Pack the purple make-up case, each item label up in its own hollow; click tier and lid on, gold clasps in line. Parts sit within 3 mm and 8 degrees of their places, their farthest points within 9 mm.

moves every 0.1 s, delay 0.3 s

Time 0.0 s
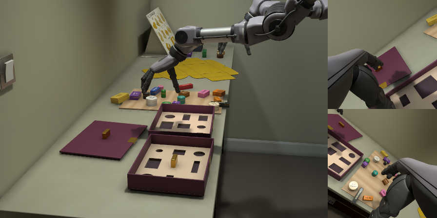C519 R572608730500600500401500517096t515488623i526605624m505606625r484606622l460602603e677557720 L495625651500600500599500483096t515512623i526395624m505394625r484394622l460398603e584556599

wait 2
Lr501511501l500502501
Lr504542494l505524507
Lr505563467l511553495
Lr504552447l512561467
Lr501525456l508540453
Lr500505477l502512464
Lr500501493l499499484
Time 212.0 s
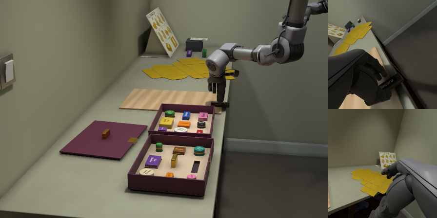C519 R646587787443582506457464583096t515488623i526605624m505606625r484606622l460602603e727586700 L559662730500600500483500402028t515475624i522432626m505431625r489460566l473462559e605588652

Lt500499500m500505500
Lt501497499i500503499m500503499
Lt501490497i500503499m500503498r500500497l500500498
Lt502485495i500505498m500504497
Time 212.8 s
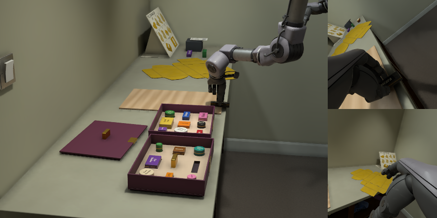C519 R646587787443582506457464583096t515488623i526605624m505606625r484606622l460602603e727586700 L559663730500600500483500401012t515467624i522439625m505440625r489460563l473462557e605588653

L500466498500499500500r500499497l500500498
L498467486500493500500
L495475472500487499500t501488496r500499497l500499498
L494485462500483499500
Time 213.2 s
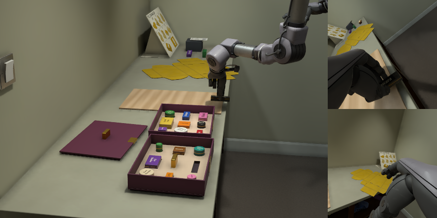C519 R646587787443582506457464583096t515488623i526605624m505606625r484606622l460602603e727586700 L559654730500600500483500401012t515467624i522440625m505440625r489460560l473462555e607588651

L493493459500481500500
L493498460500481500500r500499499l500499498
L492500459500481500500
L492501459500481500500
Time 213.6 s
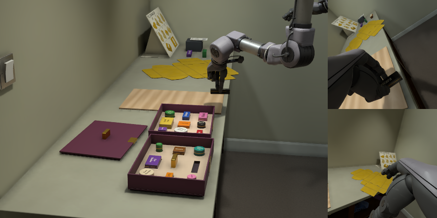C519 R646587786443582506457464583096t515488623i526605624m505606625r484606622l460602603e727586701 L557645718500600500503500400012t515467624i522440625m505440625r488459557l473461553e610589639

L493501459500481500500
L494500460500481500500
L493500460499481500500
L493500460499481500500
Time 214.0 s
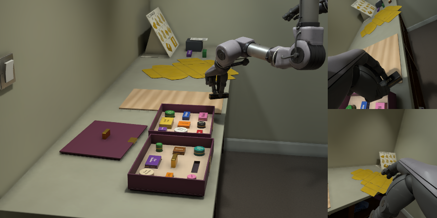C519 R646587787443582506457464583096t515488623i526605624m505606625r484606622l460602603e727586701 L553645700500600500531500405012t515467624i522440625m505440625r488458556l472460551e613587620

L493501460500481500500
L494501460500481500500
L493500459499481500500
L493500460499481501500
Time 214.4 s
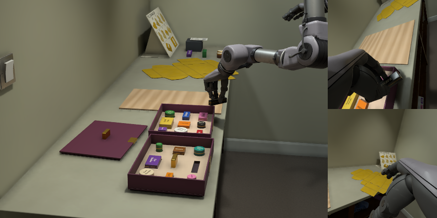C519 R646587787443582506457464583096t515488623i526605624m505606625r484606622l460602603e727586701 L550644683501600500557500418012t515467624i522440625m505440625r488458556l472460551e615581604

L493500460500480501500
L493501460500480500500
L493501459500481500500
L493500461500481500500
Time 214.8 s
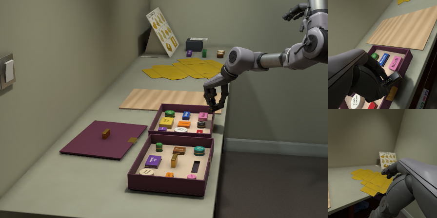C519 R646587787443582506457464583096t515488623i526605624m505606625r484606622l460602603e727586701 L547644665500600500577500436012t515467624i522440625m505440625r488458556l472460551e615573591

L494500462500481500500
L494500467500484500500
L495500471500486500500
L496500477500489500500
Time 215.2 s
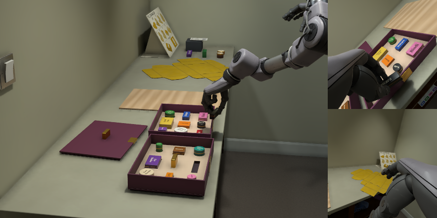C519 R646587787443582506457464583096t515488623i526605624m505606625r484606622l460602603e727586701 L544644648501600500592499461012t515467624i522440625m505440625r488458556l472460551e611563580

L497501484500492500500
L498501491
hold
hold
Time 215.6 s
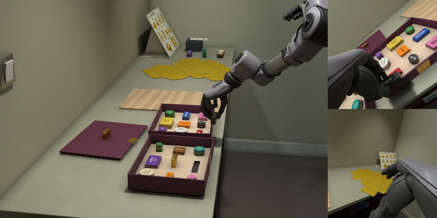C519 R646587787443582506457464583096t515488623i526605624m505606625r484606622l460602603e727586700 L542644637501600500598499478012t515467624i522440625m505440625r488458556l472460551e607556574

hold
B498503500
B493510500
B485521500
B477532500
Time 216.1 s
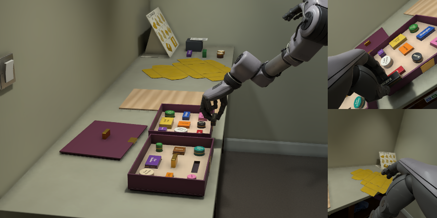C519 R646587787443582506457464583096t515488623i526605624m505606625r484606622l460602603e727586700 L542645635501600500598499481012t515467624i522440625m505440625r488458556l472460551e606555573

B471541501
B467547501
B464551501
B464551500
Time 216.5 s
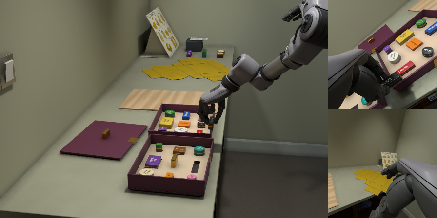C519 R643587775443582506457464583096t515488623i526605624m505606625r484606622l460602603e724586691 L538645624501600500598499481012t515467624i522440625m505440625r488458556l472460551e603555564

L501500500500499500500 B465550500
B468545500
L501500503500500500500 B471541501
B478532501
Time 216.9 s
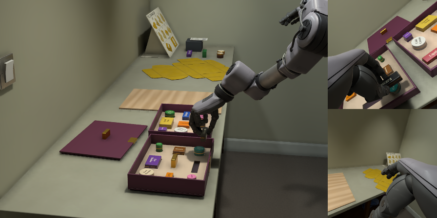C519 R634587749443582506457464583096t515488623i526605624m505606625r484606622l460602603e715586667 L529645598501600500598499481012t515467624i522440625m505440625r488458556l472460551e595555539

L500500502 B485522500
B492511500
hold
hold
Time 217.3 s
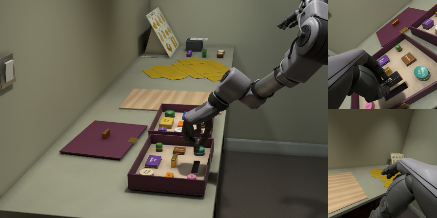C519 R627587730443582506457464583096t515488623i526605624m505606625r484606622l460602603e708586646 L523645579501600500598499481012t515467624i522440625m505440625r488458556l472460551e588555518

hold
hold
hold
hold
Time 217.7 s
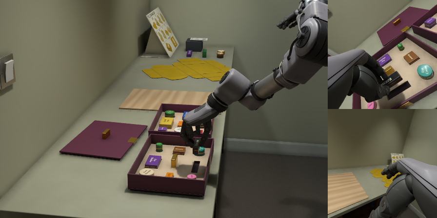C519 R627587729443582506456464583096t515488623i526605624m505606625r484606622l460602603e707586643 L522645578501600500598499481012t515467624i522440625m505440625r488458556l472460551e587555515

L499510501
L498519502
L499524502
L499525500
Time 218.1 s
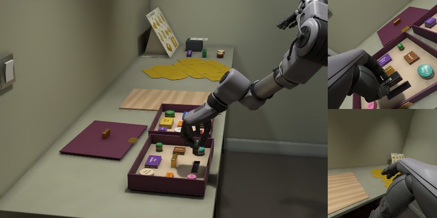C519 R626587729443582506456464583096t515488623i526605624m505606625r484606622l460602603e707586643 L522645577501600500598499481012t515467624i522440625m505440625r488458556l472460551e587555515

L500520500
L500514500500501500500
L500509500
L500505500
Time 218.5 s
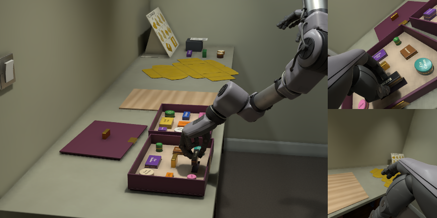C519 R626587729443582506456464583096t515488623i526605624m505606625r484606622l460602603e707586643 L522655578501600500598499481012t515467624i522440625m505440625r488458556l472460551e591563521

L500502500
hold
hold
hold
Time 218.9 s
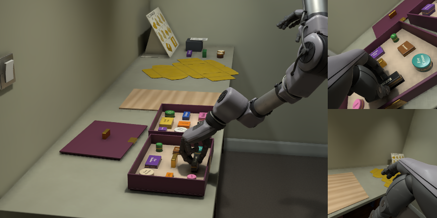C519 R626587729443582506456464583096t515488623i526605624m505606625r484606622l460602603e707586643 L522659578501600500598499481012t515467624i522440625m505440625r488458556l472460551e592565524

L501501499501500501500
L502502499
L502502499501501501500
L500502500
L500504500
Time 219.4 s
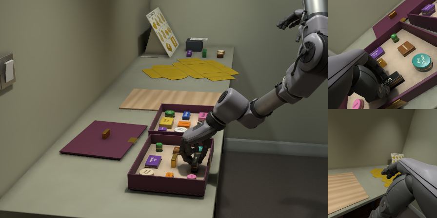C519 R626587729443582506456464583096t515488623i526605624m505606625r484606622l460602603e707586643 L522659578500600501598500481012t515467624i522440625m505440625r488458556l472460551e592565524

L500505501
L500505501
L500504500
hold
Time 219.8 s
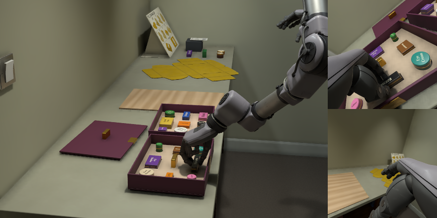C519 R626587729443582506456464583096t515488623i526605624m505606625r484606622l460602603e707586643 L522660578499600501598501480012t515467624i522440625m505440625r488458556l472460551e593566524

L500500500
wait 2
L499501500t501494499i500504499m500503499
Lt500499500i500501500m500501500
Lt500501500i500499500m500499500
L500500500
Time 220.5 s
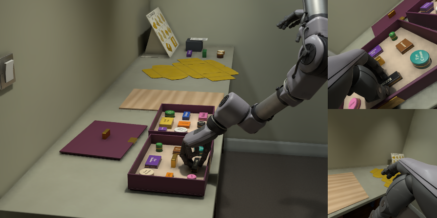C519 R626587729443582506456464583096t515488623i526605624m505606625r484606622l460602603e707586643 L522662578499600501598501480012t515467624i522440625m505440625r488458556l472460551e593567525

Lt500501500i500499500m500499500
Lt500501500i500499500m500499500
Lt500504500i500496500m500496500
Lt500505500
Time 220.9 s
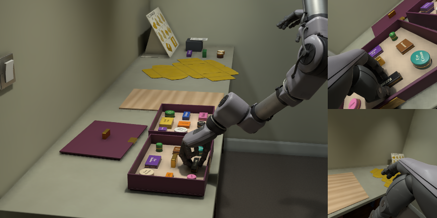C519 R626587729443582506456464583096t515488623i526605624m505606625r484606622l460602603e707586643 L522662578499600501598501480015t515469624i522438626m505439626r488458556l472460551e593567525

hold
Lt500502500
L500498500
L500491500t500499500
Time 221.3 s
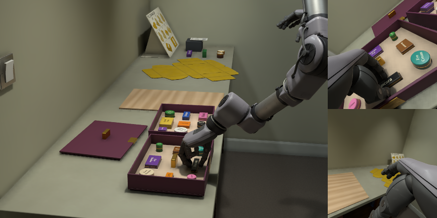C519 R626587729443582506456464583096t515488623i526605624m505606625r484606622l460602603e707586643 L522662578499600501598501480021t515472624i522435626m505435626r488458556l472460551e593567525

L500483500t500501500i500498500m500498500r500501502l500501502
L498475500t501500500r500501505l500501504
L492472501t500501500r500501505l500502506
L479477504499499500500r500501506
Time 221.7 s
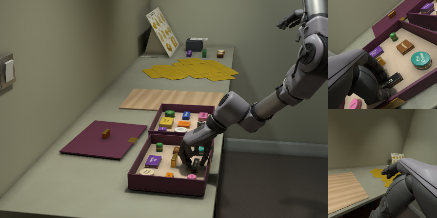C519 R626587729443582506456464583096t515488623i526605624m505606625r484606622l460602603e707586643 L522660578499600501598501480024t515473624i522434626m505434626r488458556l472460551e593566524

L469485506r500501505l500501504
L468496507499499499500l500500503
L473504505r500500502
L483509503r500500501
